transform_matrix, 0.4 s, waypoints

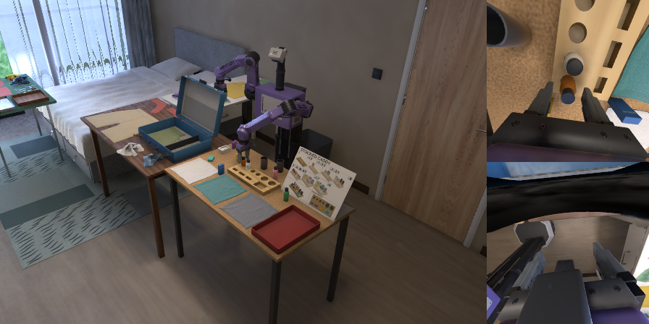R 179 -485 1111, 0 0 -100, 0 -100 0, 94. L 487 65 905, 1 -1 -100, 100 -10 1, 55. Base. Camera 2105 1611 2207, -62 -59 -51, -69 72 1
right matrix: 1.000 0.000 0.000 0.179 0.000 -1.000 0.000 -0.485 0.000 0.000 -1.000 1.111; gripper: 0.094
left matrix: 0.098 0.995 0.005 0.487 0.995 -0.098 -0.006 0.065 -0.005 0.006 -1.000 0.905; gripper: 0.055
base: 0.000 0.000 0.000

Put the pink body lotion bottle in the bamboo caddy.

right matrix: 1.000 0.000 0.001 0.179 0.000 -1.000 0.000 -0.485 0.001 0.000 -1.000 1.112
left matrix: -0.046 0.999 0.002 0.474 0.999 0.046 0.000 0.094 0.000 0.002 -1.000 0.965
